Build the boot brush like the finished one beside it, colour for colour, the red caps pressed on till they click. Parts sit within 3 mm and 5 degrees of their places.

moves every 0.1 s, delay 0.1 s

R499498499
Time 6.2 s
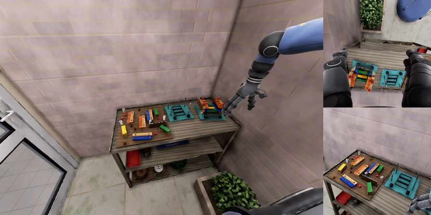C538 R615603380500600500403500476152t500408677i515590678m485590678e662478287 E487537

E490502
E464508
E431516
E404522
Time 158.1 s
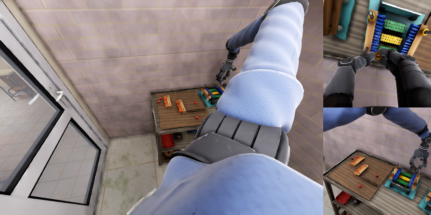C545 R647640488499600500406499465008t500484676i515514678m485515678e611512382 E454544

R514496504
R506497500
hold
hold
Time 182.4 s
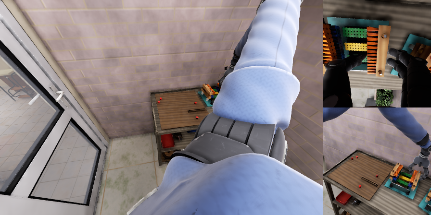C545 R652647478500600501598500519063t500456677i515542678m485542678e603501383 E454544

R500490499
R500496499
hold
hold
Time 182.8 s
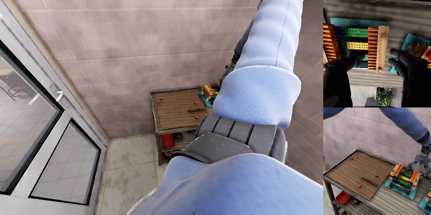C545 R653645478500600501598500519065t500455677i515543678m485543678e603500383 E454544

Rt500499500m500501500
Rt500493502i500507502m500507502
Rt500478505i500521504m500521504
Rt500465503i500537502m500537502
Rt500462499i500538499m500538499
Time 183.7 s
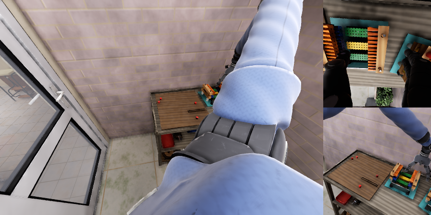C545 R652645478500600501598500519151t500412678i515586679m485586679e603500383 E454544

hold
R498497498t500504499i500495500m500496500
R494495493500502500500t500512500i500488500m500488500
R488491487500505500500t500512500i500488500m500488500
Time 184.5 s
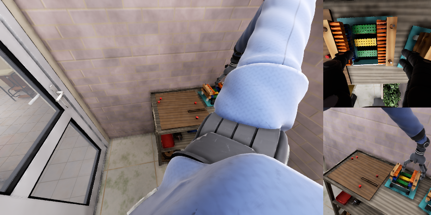C545 R642640467500600502600500502125t500425677i515572678m485573679e603484373 E454544

R455499455499531501500t500506500i500489500m500489500
R456503457499532500500t500507500i500489500m500489500
R458508459499532500500t500508500i500489500m500489500
R459513460499532501500t500508500i500489500m500489500
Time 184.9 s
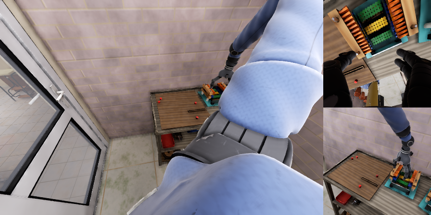C545 R624640449501600502590500457105t500432677i515559678m485559678e607475363 E454544

R460515460499532501500t500509499i500488499m500489499
R460515460499532501500t500509499i500488494m500488494
R460515460499532501500t500509500i500488489m500488490
R458515459500533500500t500509500i500487483m500487483
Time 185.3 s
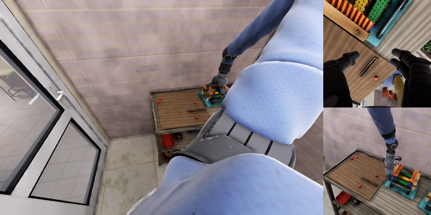C545 R609646435501600502565501424084t500441676i515547677m485547677e613475358 E454544

R458515459500532500500t500510499i500489487m500489487
R457516457499531500500t500512492i500490493m500490492
R458517458499528501500t500512487i500490498m500490498
R460516461500524501500t500512484i500494499m500494499
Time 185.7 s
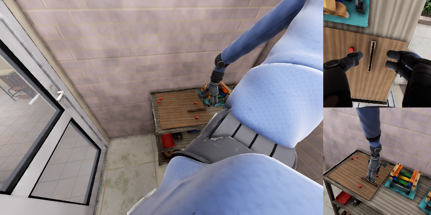C545 R589655415501600501517501402053t500456673i515531661m485531661e621481356 E454544

R467513466500518500500t500511488i500495499m500494499
R473509472499513500500t500509494
R481506480499508501500t500507498i500498500m500498500
R489503488500505501500t500505500
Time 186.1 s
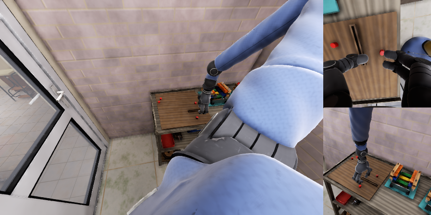C545 R576660403501600501494501400035t500468658i515525660m485525660e623485358 E454544

R495501494t500505500
hold
R500498499
hold
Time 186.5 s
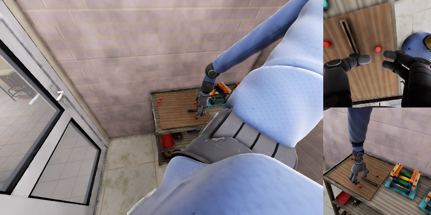C545 R573661400500600501489501401027t500474658i515524660m485524660e624486358 E454544

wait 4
R501500499
hold
hold
hold
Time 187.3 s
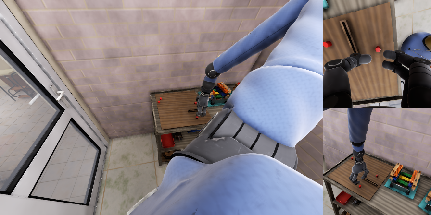C545 R574662400500600501490501401027t500475658i515524660m485524660e624486358 E454544

R500505498
R501514498
R501525498
R501531499
R500529498
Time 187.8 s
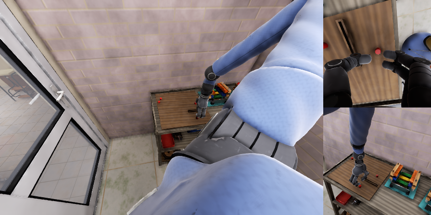C545 R574668400500600501490501401027t500475658i515524660m485524660e625492362 E454544

R500523498
R500515498
R500509498
R500504499
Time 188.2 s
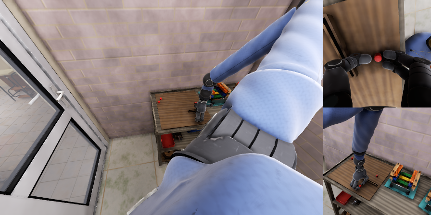C545 R574679400500600501490501401027t500475658i515524660m485524660e626501366 E454544

hold
hold
hold
Rt500504500i500495500m500495500
hold
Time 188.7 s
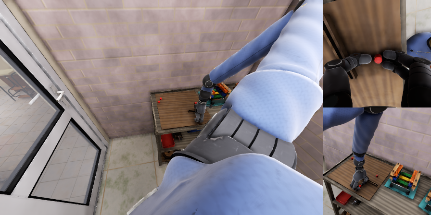C545 R574680400500600501490501401027t500475658i515524660m485524660e626503367 E454544

Ri500495500m500495500
Rt500503500i500495500m500495500
Rt500503500i500495500m500495500
Rt500503500i500495500m500495500
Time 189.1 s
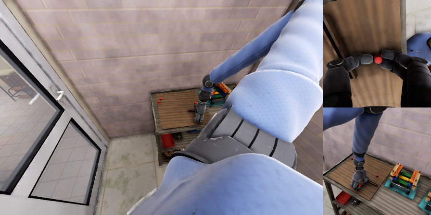C545 R574680400500600501490501401016t500479659i515518660m485518660e626503367 E454544

Rt500504500i500495500m500495500
Rt500504500i500495500m500495500
Rt500499500i500495500m500499500
Rt500501499i500499499m500498499
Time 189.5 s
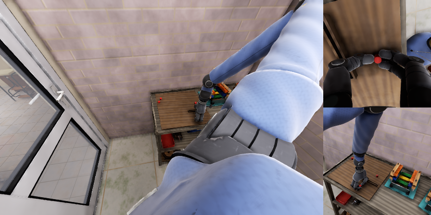C545 R574680400500600501490501401009t500482659i515513661m485514661e626503367 E454544

Rt500503497i500498498m500497498
Rt500506497m500496498
Rt500504498m500497498
Rt500505498i500497498m500496498
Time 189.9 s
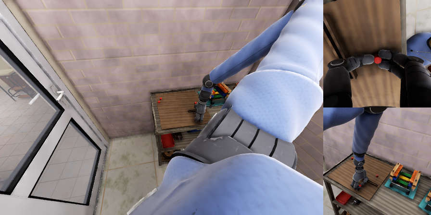C545 R574680400500600501490501401008t500482658i515513660m485513660e626503367 E454544

R500494498
R500486499
R505477507500501500500
R514472520m500495498
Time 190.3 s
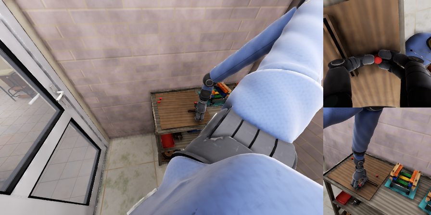C545 R575675401500600501489501401008t500483658i515512659m485513660e625498365 E454544

R523471534500501500500i500496499
R530471543500501500500
R533472547500502500500
R533471548500502500500
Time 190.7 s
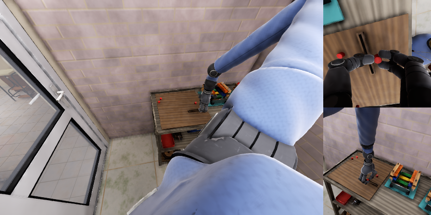C545 R585665416500600501488501401007t500482658i515512660m485513660e625492361 E454544

R532471548500502500500t500505498i500496498
R532471548e493498506
R533472547501502500500e492500508
R532473545501502499500e493504510
